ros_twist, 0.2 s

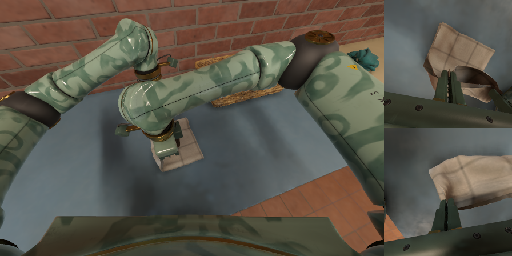R 338 67 129, 10 -5 -99, 95 30 8, 3. L 476 105 154, -6 -10 -99, -84 -53 10, 4. Base. Head 0 56. Camera 164 0 497, 56 0 -83, 0 -100 0

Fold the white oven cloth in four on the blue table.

right_twist: {linear: {x: -0.007, y: 0.059, z: 0.033}, angular: {x: -0.12, y: -0.02, z: 0.05}}
right_gripper: {position: 0.002}
left_twist: {linear: {x: -0.021, y: 0.080, z: 0.049}, angular: {x: -0.11, y: -0.05, z: 0.01}}
left_gripper: {position: 0.000}
cmd_vel: {linear: {x: 0.000, y: 0.000}, angular: {z: 0.00}}
head: {pan: 0.00, tilt: 0.00}
